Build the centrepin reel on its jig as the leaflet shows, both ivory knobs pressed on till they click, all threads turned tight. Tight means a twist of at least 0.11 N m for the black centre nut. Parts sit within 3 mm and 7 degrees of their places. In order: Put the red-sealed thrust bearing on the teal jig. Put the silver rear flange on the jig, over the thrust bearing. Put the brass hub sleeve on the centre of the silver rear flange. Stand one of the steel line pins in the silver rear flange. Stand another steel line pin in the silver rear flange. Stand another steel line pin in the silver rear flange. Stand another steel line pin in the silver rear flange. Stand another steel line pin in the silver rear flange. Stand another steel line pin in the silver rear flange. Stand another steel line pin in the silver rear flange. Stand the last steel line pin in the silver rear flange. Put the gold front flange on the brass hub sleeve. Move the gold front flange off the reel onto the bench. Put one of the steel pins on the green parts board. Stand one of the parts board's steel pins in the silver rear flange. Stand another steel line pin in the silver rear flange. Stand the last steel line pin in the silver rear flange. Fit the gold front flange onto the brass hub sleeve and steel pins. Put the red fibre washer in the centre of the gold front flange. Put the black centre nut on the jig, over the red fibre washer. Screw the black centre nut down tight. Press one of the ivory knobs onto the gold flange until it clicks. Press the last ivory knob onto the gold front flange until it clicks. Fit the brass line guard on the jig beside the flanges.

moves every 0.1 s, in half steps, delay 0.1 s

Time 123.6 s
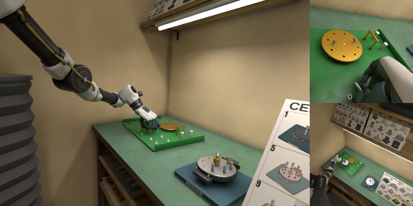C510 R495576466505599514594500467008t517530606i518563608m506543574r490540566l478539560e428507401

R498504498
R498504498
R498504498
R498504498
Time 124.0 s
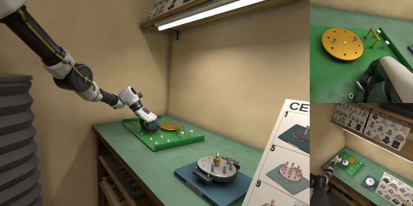C510 R495578466505599514594500467008t517530606i518563608m506543574r490540566l478539560e429506402

R498502498
R498496498
hold
hold
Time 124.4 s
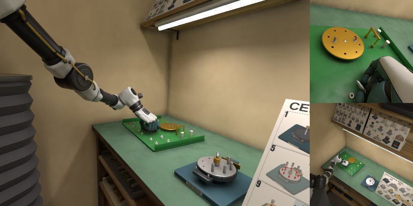C510 R495578466505599514594500467008t517530606i518563608m506543574r490540566l478539560e429506402

hold
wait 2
R498496500t500505500i500495500
hold
Ri500495500
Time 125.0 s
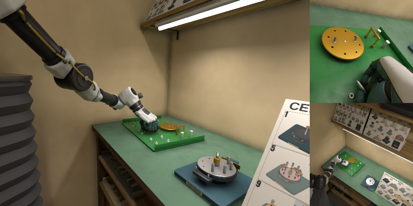C510 R495578466505599514594500467003t517533607i518560608m506543574r490540566l478539560e429506402

Rt500502500i500495500
Rt500502500i500495500
Rt500502500i501495500
R498498498t500499499i500499499l501500499
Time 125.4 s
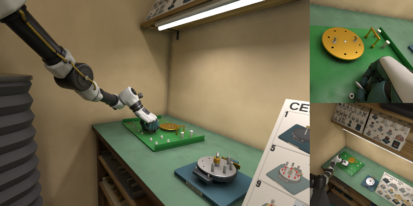C510 R495578466505599514594500467000t517535607i519555609m506543574r490540566l478539560e429506402

Rt501502498i501498498m500500497r500501498l501500498
Rr500500497l501500497
R498498500t500504499i500497499m500500497r500500497
Rt500503499i500497499m500500497r500500497l500500497
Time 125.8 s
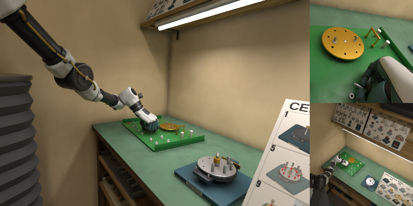C510 R495579466505599514594500467000t518536605i519554607m506543571r490540563l479539557e429506402

R498500500i500497499m500500497r500500497
Rt501503499i501496499m500500497r500500497l500500498
Rm500500497r500500497l501501498
Rt501504499m500500497l501501498
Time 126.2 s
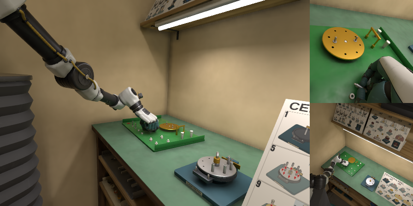C510 R495579466505599514594500467000t518536605i519554607m506544567r490540560l479540554e429505403

R496500499
Rt500503499i500497499m500501498r500501499l500501499
hold
hold
R498492498
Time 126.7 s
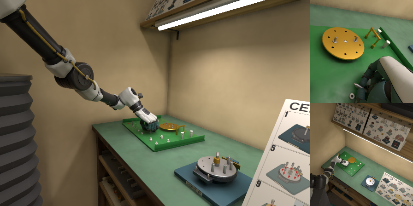C510 R495578466505599514594500467000t517536606i519554607m506544564r490541558l479541552e429505402

R496488499
R496482499
R496476499t501505498i501495497r500501499
R498472498
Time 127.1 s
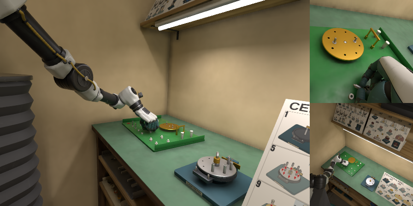C510 R495577466505599514594500467000t517536606i519554608m506545564r490541558l479541552e428507401

R498472498m500500499l500501499
R498468500r499501499
R498468498
R498478498
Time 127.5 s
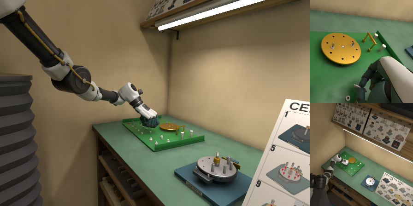C510 R495571466505599514594500467000t518536606i519554608m506545563r490542557l478542552e427508400

hold
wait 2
R498494500
hold
hold
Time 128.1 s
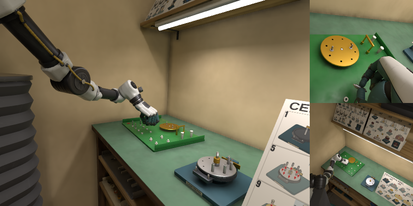C510 R495570466505599514594500467000t518536606i519554608m506545563r490542557l478542552e427509400

R498494500
hold
hold
hold
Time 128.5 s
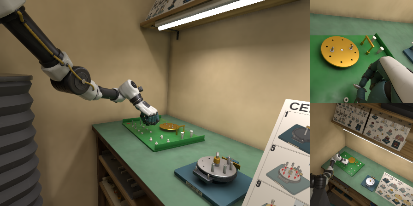C510 R495570466505599514594500467000t518536606i519554608m506545563r490542557l478542552e427508400

R498496498500498500500
R497496496500494500500
R501494492500486500500
R502492488500478498500
R504490483500472498500
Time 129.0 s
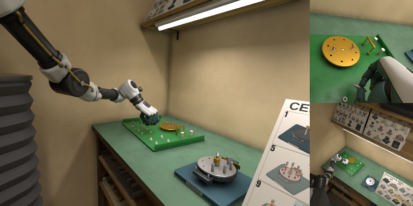C510 R496569465504599514597500475000t518536606i519554608m506545563r490542557l478542552e427512397

R501492482500468500500
R504500483500470500500
R502510486500476500500
R501518492502486500500
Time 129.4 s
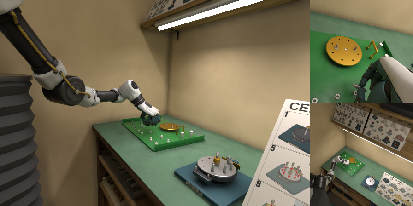C510 R497570462501599514600500494000t518536606i519554608m506545563r490542557l478542552e426517390

R499518496
R496512499500498500500
R496504501
hold
